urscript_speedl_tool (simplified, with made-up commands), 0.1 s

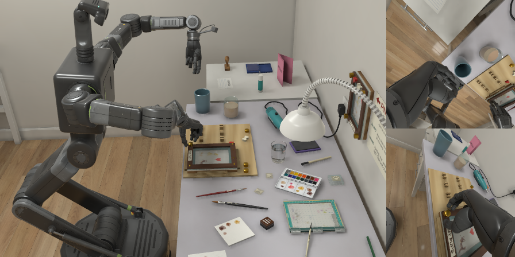R -72 1054 1601, 0 100 -1, 61 1 79, 33, tips 15 23 124, 24 71 125, 6 71 125, -10 41 66, -22 39 59. L -39 915 2009, -12 47 -88, -6 -88 -46, 23, tips 15 -27 124, 24 -66 125, 6 -66 125, -10 -40 66, -21 -39 59. Base. Camera 1117, -3 53 85, 100 5 0

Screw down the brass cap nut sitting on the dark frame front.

right: speedl(in_tool([0.000, 0.000, 0.000, 0.03, 0.03, -0.92]), a=5)
right: rq_move(168)
right: set_thumb([0.000, 0.000, 0.000])
right: set_index([0.000, 0.000, 0.000])
right: set_middle([0.000, 0.000, 0.000])
right: set_ring([0.000, 0.000, 0.000])
right: set_little([0.000, 0.000, 0.000])
left: speedl(in_tool([0.003, -0.006, -0.002, 0.00, 0.00, 0.00]), a=5)
left: rq_move(193)
left: set_thumb([0.000, 0.000, 0.000])
left: set_index([0.000, 0.000, 0.000])
left: set_middle([0.000, 0.000, 0.000])
left: set_ring([0.000, 0.000, 0.000])
left: set_little([0.000, 0.000, 0.000])
set_base([0.000, 0.000, 0.00])
